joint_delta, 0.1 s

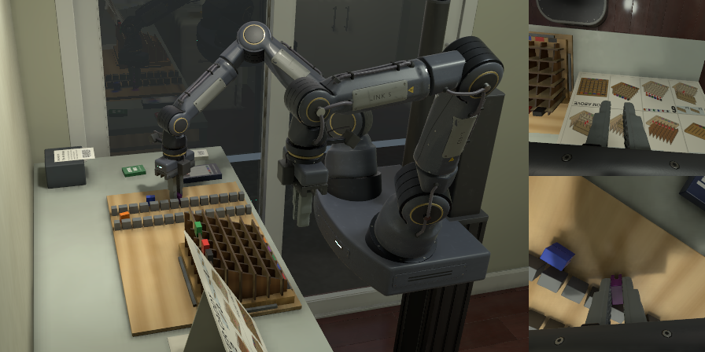R joints 38 49 33 89 -56 57 -106, 504 -336 38, -1 0 -100, -81 -58 0, 12. L joints -16 3 -21 91 -19 85 -4, 389 331 345, 0 0 -100, 1 100 0, 14. Torso joints 589. Base. Camera 780 1313 987, -27 -84 -47, -96 29 4

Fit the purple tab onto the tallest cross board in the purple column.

R500481509502514515494488 B500500500
